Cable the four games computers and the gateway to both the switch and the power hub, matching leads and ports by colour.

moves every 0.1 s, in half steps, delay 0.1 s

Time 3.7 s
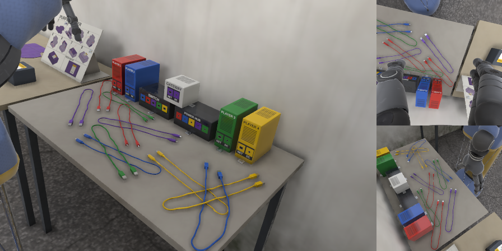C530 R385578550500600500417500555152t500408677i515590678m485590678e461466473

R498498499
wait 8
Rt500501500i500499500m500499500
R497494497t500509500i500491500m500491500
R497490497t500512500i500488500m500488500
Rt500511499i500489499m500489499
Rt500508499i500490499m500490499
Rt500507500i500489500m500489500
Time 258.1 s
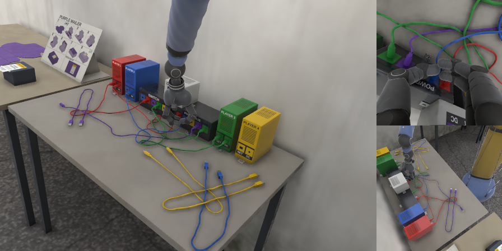C530 R508655530516596521403512522000t500491658i515506660m485511661e504504427

R499496497t500486501i500517501m500512500
R494494498i500516502m500512501
R491494495t500497500i500511501m500509501
Ri500503500m500507501
R495496494i500498500m500505501
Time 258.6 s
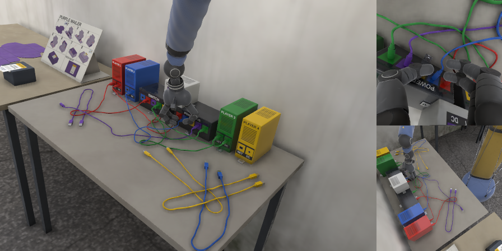C530 R508655530517596521404512524024t500477658i515524660m485522659e504503426

Rm500503501
hold
R497498497m500501501
Rm500500501
Rm500499501
Rm500499501
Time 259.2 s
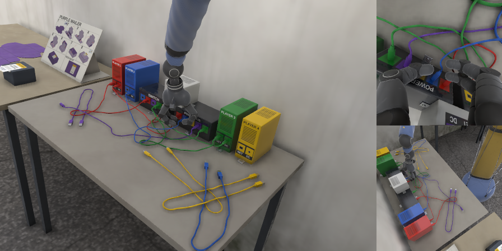C530 R507655529518596520404512524024t500477658i515522660m485524660e504503426

R499496497m500499501
R497492497m500499501
R495486494
R488476486497500501500m500499500
R482464478494500505500
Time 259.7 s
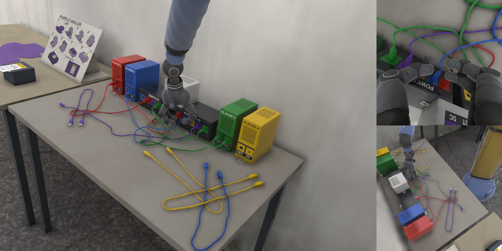C530 R507654528518596520404512524023t500477658i515522660m485523661e504503425

R475454461490494505500m500499499
R474452442487486507500
R479458420486474506500
R489468402486462504500
R499478391487450500500
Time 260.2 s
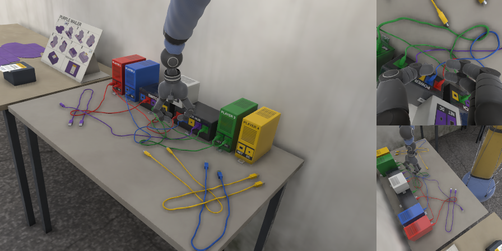C530 R501644514511599513401510510022t500477658i515522660m485522660e507497416

R507486385488442498500
R509492383490438499500
R509494383490438499500
R510496382490438499500e504468426
R509496383492438500500e501468425
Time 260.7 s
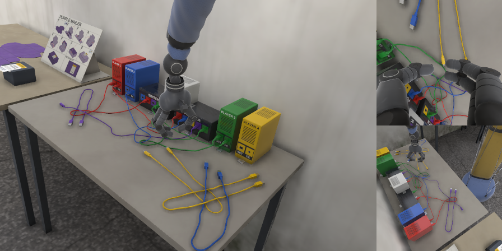C530 R503641485508599508410511458022t500477658i515522660m485522660e509487396

R510496382491438501500e497466428
R510496382491438501500e496464434
R510498382494438500500e493462441
R511496384496438501500e491458443
R509504385493438502500e491462455
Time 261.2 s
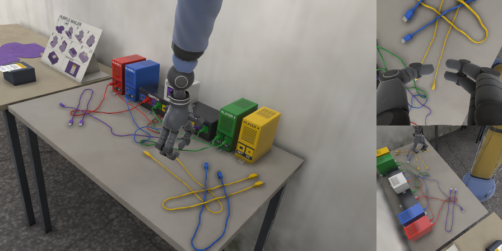C530 R506642454505600505446507416022t500477658i515522660m485522660e508477376

R509512390493438502500e492468466
R509524392495438503500e494476479
R509538398495440503500e498486493
R507544410497444503500
R505544424497452501500
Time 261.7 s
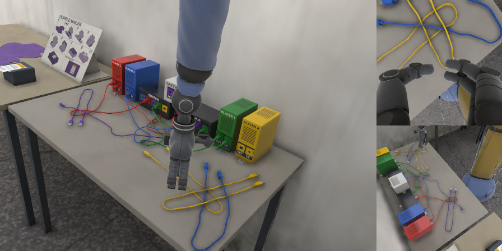C530 R509648427501600501498501400022t500477658i515522660m485522660e506468367

R505532445497466501500
R500520466497478501500
R498506485
hold
hold
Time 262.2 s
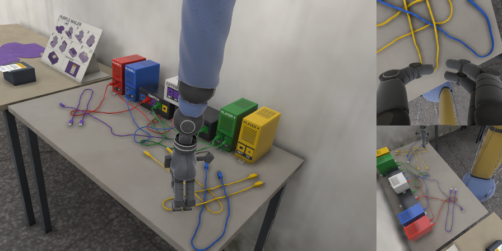C530 R510655416500600500521500402022t500477658i515522660m485522660e507468370

hold
hold
hold
R499498502
hold
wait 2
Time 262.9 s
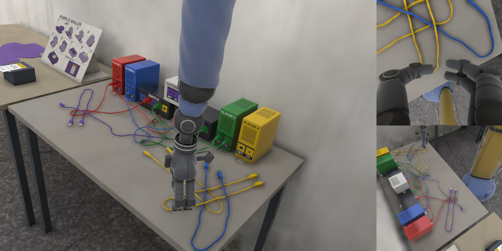C530 R510655417500600500521500402022t500477658i515522660m485522660e507468370

R498506499
R498518499
R500534500
R500542500
R498540499
R498532499
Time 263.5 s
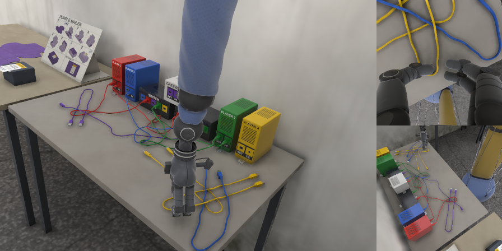C530 R510662417500600500521500402022t500477658i515522660m485522660e508473376

R498518499
R498508499
hold
hold
R499500497
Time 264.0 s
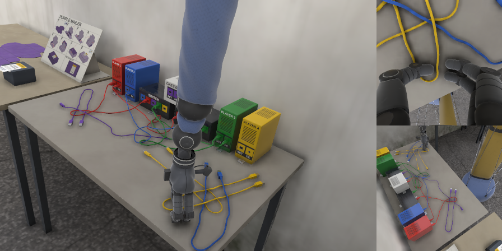C530 R510667417500600500521500402022t500477658i515522660m485522660e508476380

hold
Ri500500501
Rt500499501
Rt500503501i500496501m500496501
Rt500504500i500495500m500495500
Ri500495500m500495500
Rt500504500i500495500m500495500
R498498499i500495500m500495500
Rt500503500m500495500
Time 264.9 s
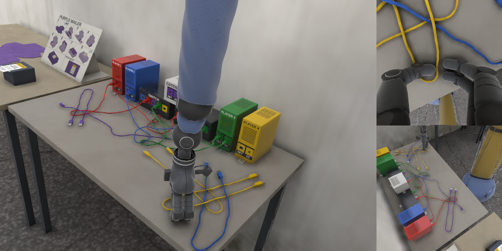C530 R510667417500600500521500402013t500481658i515517660m485516660e508476380

Rt500503500i500495500m500495500
Rt500504500i500495500m500495500
Rm500495500
Rt500504500i500496500m500495500
Rt500504500i500496500m500495500
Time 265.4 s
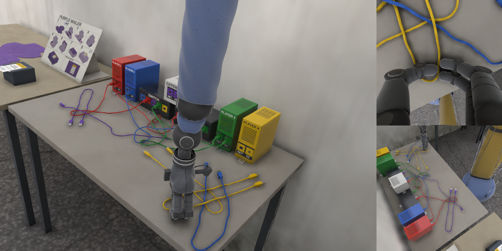C530 R510667417500600500521500402001t500486658i515510660m485509660e508476380

Rt500504500i500495500m500495500
Rt500505500i500495500
Rt500501499i500499499m500499499
R494498498t500504498i500497498m500496498
R486494498500506500500t500507495i500494496m500493496e500506494
R474490496500512500500t500510495i500492496m500492496
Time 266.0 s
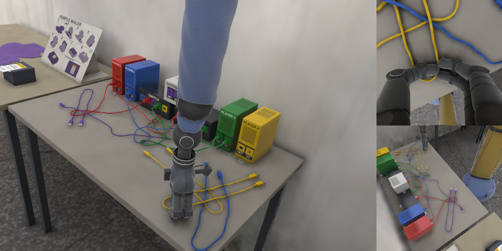C530 R510666417500600500521500402000t500488659i515507660m485506661e508476380

R458490493500520500500
R444490493500526500500t500509495m500493496
R439492495500530500500
R441494502500528500500m500493496
R444498512500526500500
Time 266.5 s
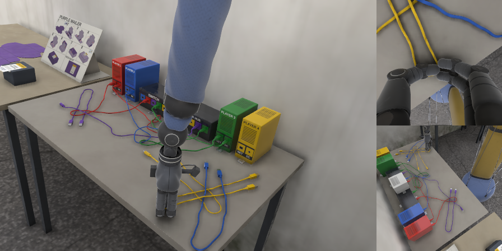C530 R499665416500600500502500400000t500489659i515506660m485505660e508475377

R445498523500524500500m500493496
R449498530500522500500
R449498534500522500500
R451498535500522500500
R448498538500520500500
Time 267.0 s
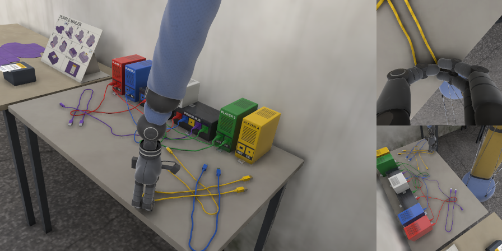C530 R486665422500600500480500402000t500489659i515506660m485505660e509478381

R450496539500518500500
R454496540500518500500
R455498543500516500500
R459498544498514499500
R459498544500512500500
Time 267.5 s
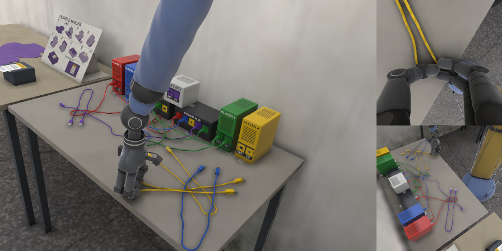C530 R474665433500600500464500407000t500489659i515506660m485505660e509484388

R458498546500512500500
R460498542500512500500
R458498546500512500500
R459498544500512500500
R458498546500512500500
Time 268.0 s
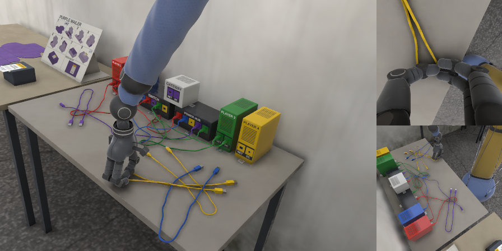C530 R464665444500600500454500411000t500489659i515506660m485505660e509490397

R460496546500514500500
R461498544500514500500
R461498544501512498500
R459498544501512498500
R459498544500512500500e490522551
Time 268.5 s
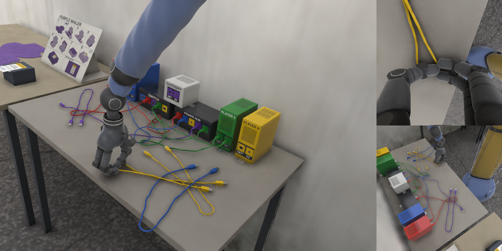C530 R454665457500600500444500417000t500489659i515506660m485505660e508497407

R460498546500514500500e490520551
R459498550500514500500
R458500546500514500500
R459498544500512500500
R459498544500512500500
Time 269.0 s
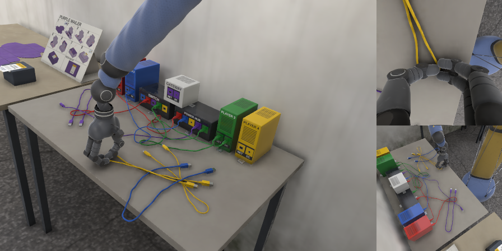C530 R444665469500600500434500425000t500489659i515506660m485505660e506503420

R460498546500514500500
R460500546501514498500
R462500542501512498500
R465498539500512500500
R472496529500510500500
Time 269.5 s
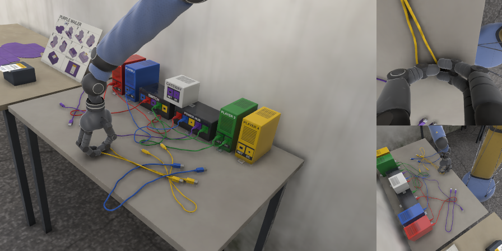C530 R434666481500600500426500433000t500489659i515506660m485505660e502509432

R481496519500506500500
R489498509
hold
hold
hold
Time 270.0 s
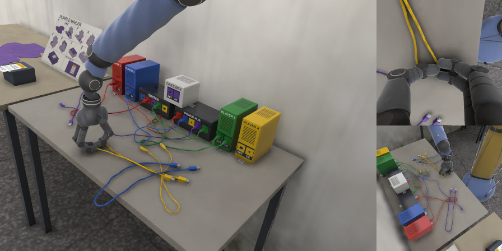C530 R430666486500600500423500437000t500489659i515506660m485505660e499511437

hold
R499496497
R499496496
hold
hold
hold
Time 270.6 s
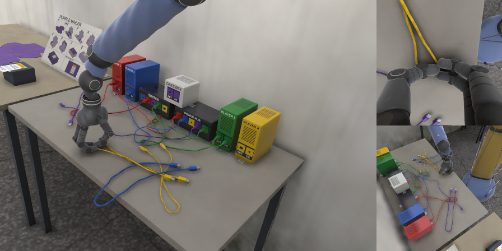C530 R430666486500600500423500437000t500489659i515506660m485505660e500511437

hold
Rt500505496i500496498m500496498
Rt500492502i500511503m500511503
Rt500477505i500526507m500526507
Rt500472507i500531507m500533507
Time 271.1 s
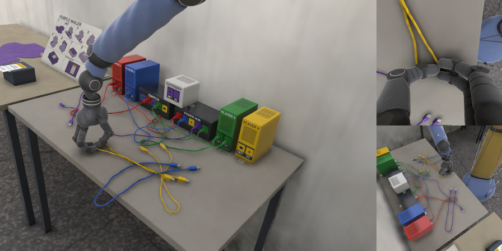C530 R430666486500600500423500437000t500486659i515510661m485509661e500511437

Rt500478505i500521505m500522505
Rt500484503i500520503m500521503
Rt500488502i500516502m500517502
Rt500490502i500515502m500516502
Rt500493501i500511502m500512502
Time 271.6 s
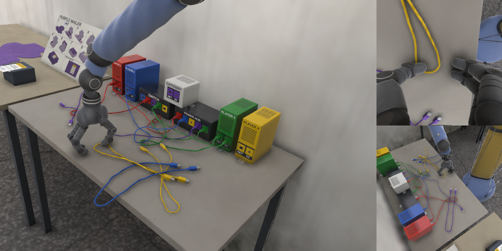C530 R430664486500600500423500437057t500459664i515539666m485539666e500510437

Rt500495500i500508502
Rt500497499
R497506495t500499498i500504502m500504502
R497504495t500501499m500503503
Rt500502501i500502503m500502503
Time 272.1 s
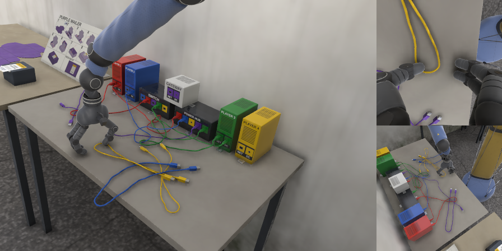C530 R430664486499600500423499437065t500456663i515543667m485544667e500510436

R497502495t500502503m500501503
R497500495t500502503i500501502m500500502
R497500497i500500502m500500502
R497498497i500500501m500499501
R497496497t500501501i500499500m500498500
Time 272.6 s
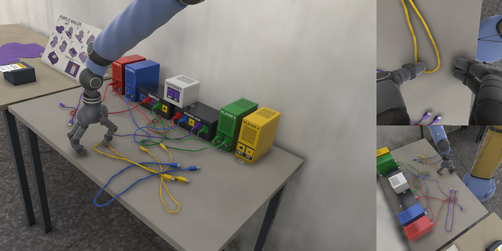C530 R430664486499600500423499437062t500459666i515543669m485543669e500510436

R497492497i500499500m500498500
R499488497i500498499m500497499
R499486497i500497499
R499488497m500498499
R496488499i500498499m500499499
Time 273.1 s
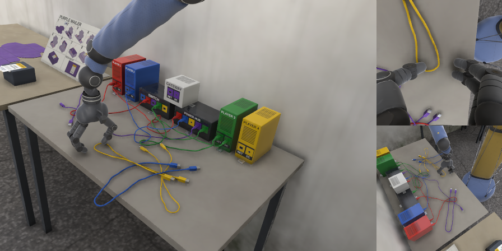C530 R430662486500600500423500437059t500459667i515541668m485540668e500509435

R498484499
R499480497
R499476497
R497470497
R498460499
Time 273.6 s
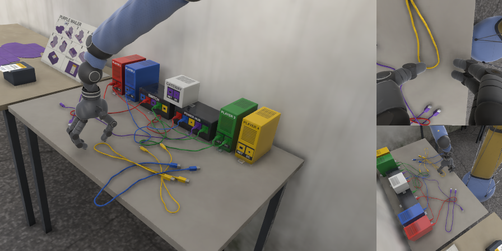C530 R430658486500600500423500437057t500459666i515539668m485539668e501508434

R498450499e509476484
R498456499e505478489
R499476497
hold
hold
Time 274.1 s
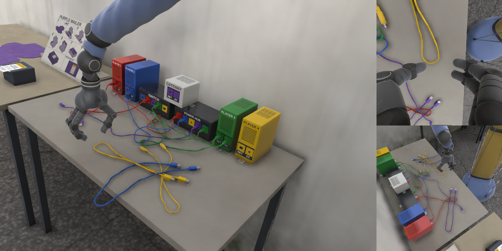C530 R430649486500600500423500437057t500459666i515539668m485539668e503503431

hold
hold
R508492496500506500500t500505494i500492492m500492492
R521488492500514500500t500511492i500488492m500488492
R545480489500526500500i500489494m500489494
R566472485501536498500t500507497i500492499m500491499
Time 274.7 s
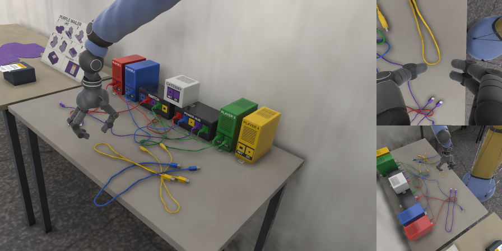C530 R432648485500600500420500440045t500465662i515532662m485532662e503502429

R586468481501544498500i500495500m500495500
R595470477500550500500t500502500i500495500m500495500
R604478476500554500500t500503500
R606486477501554498500t500503500i500500499m500500499
R606494477501554498500t500507498i500498498m500497498
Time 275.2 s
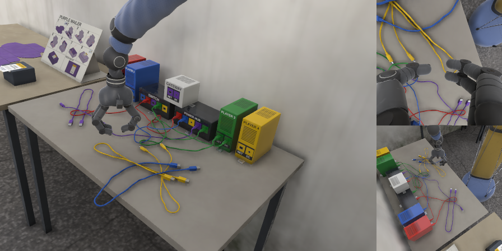C530 R454642481500600500403500476028t500472658i515523660m485523660e508494409

R606496477500554500500t500503500i500499500m500499500
R608496477500554500500t500502499i500497500m500497500
R608496477501554498500t500507497i500492498m500493498
R608500475501554498500t500501500i500499500m500499500
R608502475499554497500t500499502i500502501m500502501
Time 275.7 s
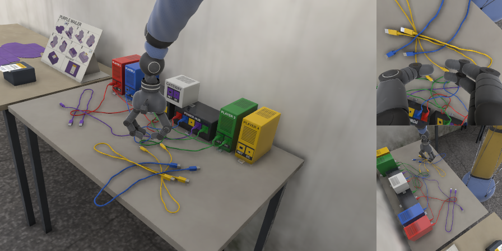C530 R483642475500600500403500525019t500478657i515520659m485519659e509487394

R606506477501554498500
R604510476501552498500
R593514477501548498500
R577512482501540498500
R555510486501530498500
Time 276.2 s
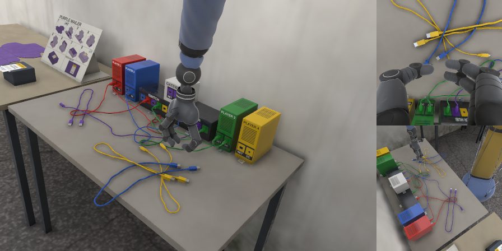C530 R510645469500600500425500566021t500478659i515521660m485521660e509483388

R535504490501518498500
R514500494501508498500
hold
Re501522498
R499496497500500500500
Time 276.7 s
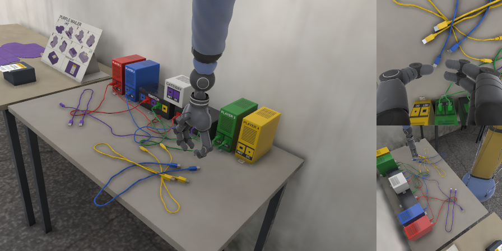C530 R519646467500600500437500577021t500477659i515521660m485521660e509483388

hold
Re502518501
hold
hold
hold
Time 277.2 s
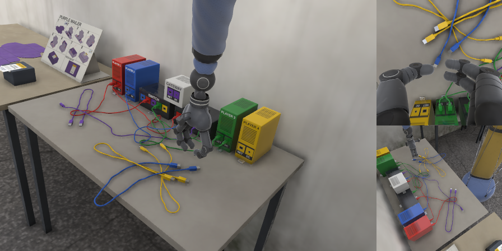C530 R519646467500600500437500577021t500477659i515521660m485521660e509485387

R495506496502502501500
R491518495505504504500e502512507
R488534490508506507500e500512506
R487546489512508508500e501512511
R485554487510508507500
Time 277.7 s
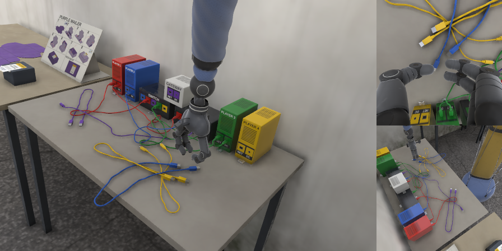C530 R518652466497600504439495579021t500477659i515521660m485521660e509486387

R487552489509506505500
R490544493
R495534494504502501500
R497522497
R497510497
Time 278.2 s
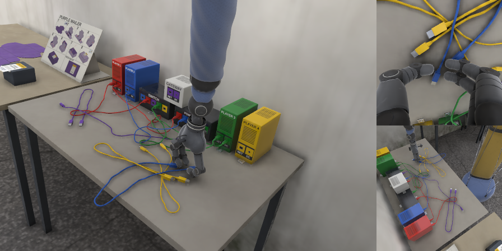C530 R516664465494599509443489581021t500477659i515521660m485521660e509488392

R499502497
hold
Ri500502502
hold
Ri500503502
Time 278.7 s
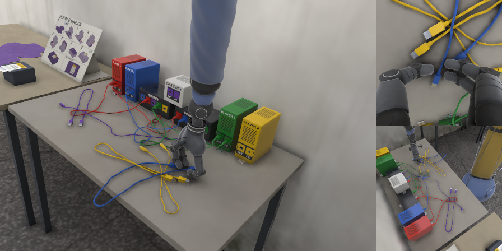C530 R516665464493599509443488581021t500477659i515520659m485521660e509489393

Ri500503502
Ri500503502
hold
Ri500502502
hold
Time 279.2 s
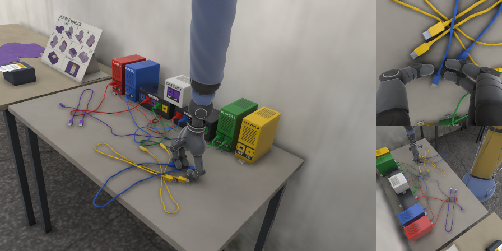C530 R516666465493599509443488581022t500477659i515522660m485521660e509489393

hold
hold
hold
Rt500501500i500499500m500499500
Rt500505500i500494499m500495500
R501498498
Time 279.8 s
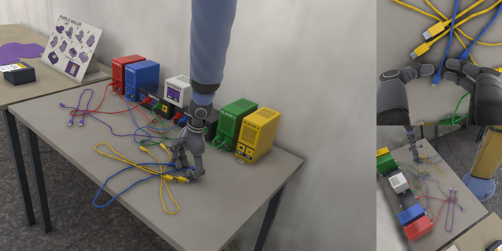C530 R516666465493599509443489581021t500478659i515522661m485521660e509489393

Rt500504500i500494499m500495500
R501496498t500503500i500494500m500495500
Rt500503500i500495500m500495500
Rt500503500i500495500m500495500
Rt500504500i500495500m500495500
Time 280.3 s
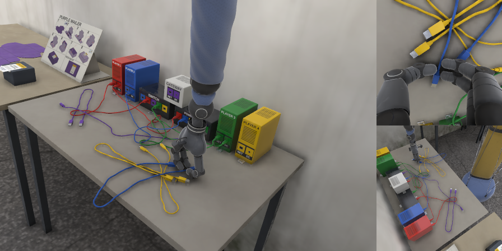C530 R516666465494599509443489581007t500484659i515513660m485513660e509489394

Rt500504500i500495500m500495500
Rt500499500i500495500m500501500
Rt500499499i500494499m500501500
Ri500494499
Rt500505498i500498498m500497499
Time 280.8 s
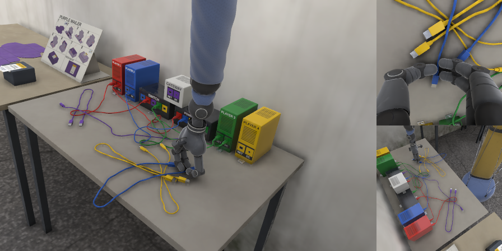C530 R516666465494599509443489581002t500484659i515507661m485512661e509489394

Rt500508496i500497497m500494497
Rt500509496i500496497m500493497
R498492499
R498488499t500507496i500495497m500494498
R499482497t500507496
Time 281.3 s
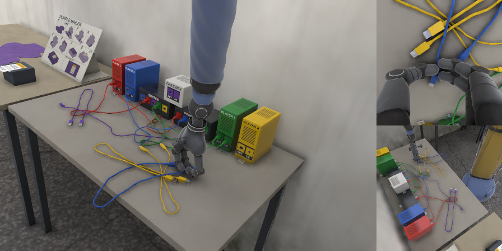C530 R516665465494599509443489581000t500488658i515506660m485509659e509489393

R497478497t500507496i500494497m500494497
R497470497t500508496
R498464499i500493497m500494497
R498460499t500508495
R498462499i500493496
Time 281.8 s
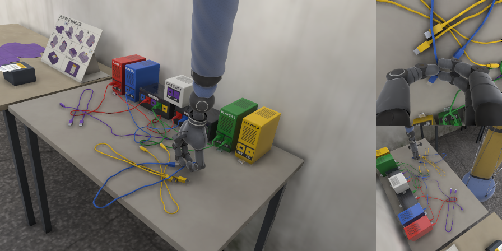C530 R516659465494599509443489581000t500489658i515506660m485508660e509486389

R498468499m500494497
R499476497
hold
R498494499t500507496i500494497
hold
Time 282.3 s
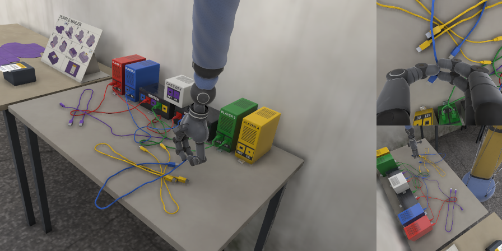C530 R516653465494599509443489581000t500489658i515506660m485508660e509484384

hold
R492486506500498500500
R486474512501494498500e501506498
R475454526499490496500e500504494
R465438537497486495500
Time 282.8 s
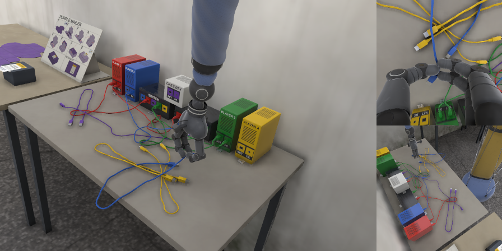C530 R515650466494599509440489580000t500489658i515505660m485507659e509484384

R455422551497484495500
R446418559497482495500t500509495i500493496m500493497
R441428567496480492500t500510494i500492495m500492496
R435446574496478492500t500512493i500490494m500491495
R428466584496478492500t500513492i500489494m500490494
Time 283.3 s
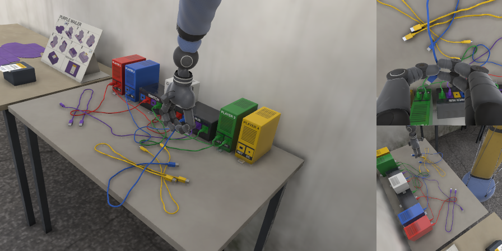C530 R502632481499600507428495569000t500489658i515505660m485507660e509484384

R424484589495480494500t500514491i500488493m500489493
R421494591495480494500
R419496592495480494500i500487493
R419496592496480492500
R419498590496480492500e477534621
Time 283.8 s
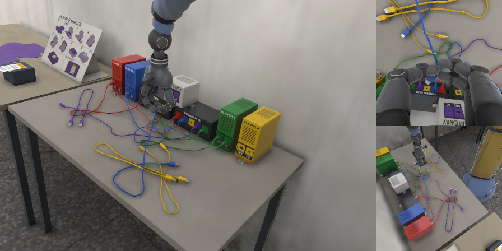C530 R483629505503600503417501555000t500489658i515505660m485507660e508491407

R422498589494480494500t500514490m500489493e473526619
R419496592495480494500
R421498593496480492500
R419500590496478492500
R425514585494480494500
